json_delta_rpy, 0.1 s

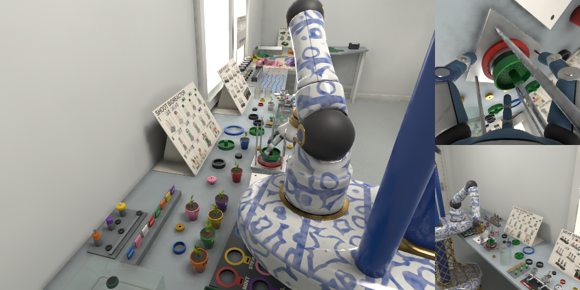R 244 -386 59, 43 5 -90, 89 12 44, 115, tips 0 -66 146, 57 33 147, -57 33 147. Base. Camera 47 539 602, 39 -78 -48, -90 -44 -2

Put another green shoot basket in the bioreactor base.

{"arm": {"position": {"x": 0.0, "y": 0.0, "z": 6.9}}}
